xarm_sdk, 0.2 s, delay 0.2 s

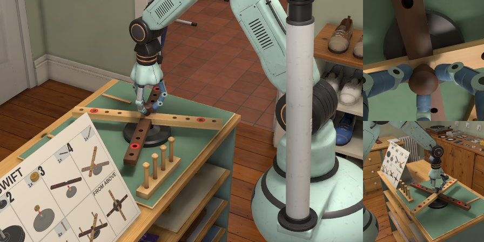R 472 -57 961, 1 0 -100, -92 39 -1, 30, tips 0 -23 146, 20 12 146, -20 12 146. Base. Camera -315 1208 1863, 39 -74 -54, -88 -48 2
arm.set_servo_cartesian([472.3, -57.1, 961.0, -179.4, 0.5, -112.8])
arm.set_gripper_position(181)
arm.move_thumb(0.0, -23.2, 146.3)
arm.move_index(19.8, 11.5, 146.1)
arm.move_middle(-20.1, 11.7, 146.1)
base.move(0.0, 0.0, 0.0)

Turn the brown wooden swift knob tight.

arm.set_servo_cartesian([472.3, -57.2, 960.9, -179.5, 0.5, -124.3])
arm.set_gripper_position(75)
arm.move_thumb(0.0, -2.2, 135.3)
arm.move_index(-5.1, -3.0, 130.4)
arm.move_middle(5.8, -2.8, 130.5)
base.move(-0.1, 0.1, 0.0)
